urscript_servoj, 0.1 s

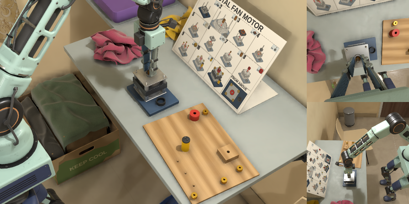R joints -7 42 7 90 -6 49 15, 568 108 127, 0 0 -100, 1 -100 0, 25. Torso joints 410. Base. Camera -60 -761 1092, 41 55 -73, 80 -59 0
servoj([-0.1192, 0.7264, 0.1152, 1.5691, -0.1033, 0.8533, 0.2622])
rq_move(208)
set_torso([0.410])
set_base([0.000, 0.000, 0.0000])

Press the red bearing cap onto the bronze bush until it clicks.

servoj([-0.1167, 0.7090, 0.1168, 1.5670, -0.1011, 0.8723, 0.2592])
